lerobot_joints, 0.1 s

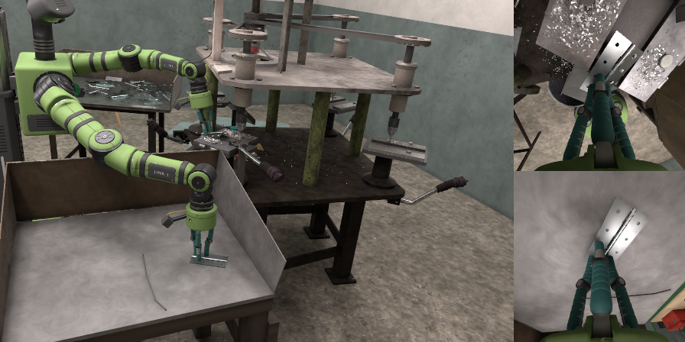R joints 48 65 -34 38 66 -85 -63, 407 -664 564, 0 -4 -100, 48 -87 3, 22. L joints 103 -13 -107 41 -67 71 -123, 587 -134 736, 18 -22 -96, 7 -97 24, 12. Torso joints 441. Camera 87 -1649 1276, 40 83 -40, 91 -39 9
{"right_j1.pos": 47.6, "right_j2.pos": 64.7, "right_j3.pos": -34.2, "right_j4.pos": 38.4, "right_j5.pos": 65.5, "right_j6.pos": -85.4, "right_j7.pos": -62.9, "right_grip.pos": 22, "left_j1.pos": 103.2, "left_j2.pos": -13.3, "left_j3.pos": -106.7, "left_j4.pos": 40.7, "left_j5.pos": -67.1, "left_j6.pos": 70.7, "left_j7.pos": -123.2, "left_grip.pos": 12, "t1.pos": 441.4}

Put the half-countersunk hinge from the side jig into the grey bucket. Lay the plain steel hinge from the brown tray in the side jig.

{"right_j1.pos": 47.0, "right_j2.pos": 64.3, "right_j3.pos": -33.8, "right_j4.pos": 38.3, "right_j5.pos": 66.6, "right_j6.pos": -86.2, "right_j7.pos": -63.0, "right_grip.pos": 22, "left_j1.pos": 108.0, "left_j2.pos": -9.4, "left_j3.pos": -106.4, "left_j4.pos": 50.6, "left_j5.pos": -67.3, "left_j6.pos": 71.2, "left_j7.pos": -117.6, "left_grip.pos": 0, "t1.pos": 441.3}
